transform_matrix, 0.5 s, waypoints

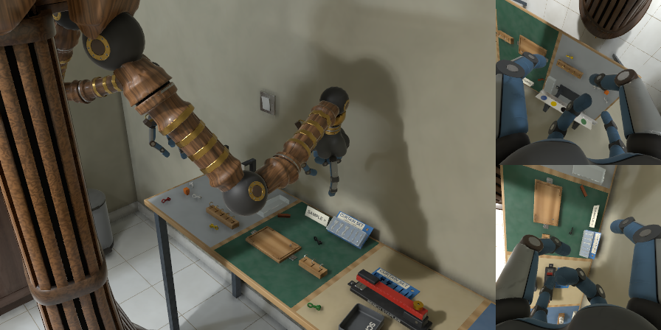R 698 -191 314, 11 23 -97, 94 -34 3, 0, tips 0 -33 170, 89 0 178, 0 -26 114, -89 0 178. L 344 216 314, 17 -22 -96, -98 7 -19, 7, tips 0 42 179, 90 0 179, 0 16 142, -90 0 179. Base. Camera -135 -1240 1059, 41 78 -48, 88 -47 -2
right matrix: 0.319 0.941 0.115 0.698 0.912 -0.338 0.233 -0.191 0.258 0.030 -0.966 0.314; gripper: 0.000; thumb: 0.000 -0.033 0.170; index: 0.089 0.000 0.178; middle: 0.000 -0.026 0.114; ring: -0.089 0.000 0.178
left matrix: -0.106 -0.980 0.171 0.344 -0.974 0.068 -0.216 0.216 0.200 -0.189 -0.961 0.314; gripper: 0.007; thumb: 0.000 0.042 0.179; index: 0.090 0.000 0.179; middle: 0.000 0.016 0.142; ring: -0.090 0.000 0.179
base: 0.000 0.000 0.000

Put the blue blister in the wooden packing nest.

right matrix: 0.320 0.941 0.114 0.702 0.911 -0.338 0.236 -0.194 0.261 0.028 -0.965 0.311; thumb: 0.000 -0.031 0.167; index: 0.090 0.000 0.179; ring: -0.090 0.000 0.179
left matrix: -0.106 -0.980 0.167 0.348 -0.975 0.069 -0.212 0.214 0.196 -0.186 -0.963 0.313; gripper: 0.001; middle: 0.000 0.027 0.122
base: -0.012 0.006 0.033
